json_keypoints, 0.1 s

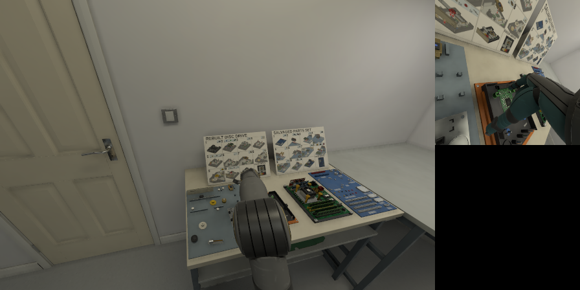R 511 -151 66, -4 -3 -100, 59 -81 0, 57, tips 13 -8 104, 12 87 104, 5 37 62. Base. Camera 30 142 629, 87 -16 -46, -18 -98 0
{"arm": {"points": [516.3, -147.0, 185.8, 488.8, -119.8, 65.9, 534.0, -181.9, 66.1], "thumb": [12.7, -7.6, 104.2], "index": [12.4, 86.9, 104.5], "middle": [5.1, 36.7, 61.9]}, "base": [0.0, 0.0, 0.000]}

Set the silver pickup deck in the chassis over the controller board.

{"arm": {"points": [487.6, -110.0, 184.6, 452.3, -93.4, 64.8, 519.1, -131.4, 64.5], "thumb": [12.4, -7.7, 104.4], "index": [12.5, 86.8, 104.5], "middle": [5.1, 36.7, 61.2]}, "base": [0.0, -0.2, 0.000]}
